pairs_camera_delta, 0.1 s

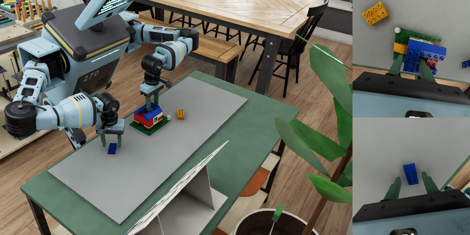R -275 113 1329, -5 80 60, -100 -3 -4, 55. L -112 -61 1460, -4 80 60, -61 46 -65, 44. Base. Camera 938, 4 -80 -60

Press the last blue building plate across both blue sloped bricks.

R: position x=-1 y=+8 z=+7 rotation rx=+0.0 ry=+0.4 rz=+0.3 grip=-14 | L: position x=+0 y=-2 z=-2 | base forward=+0 left=+0 turn_left=+0.0
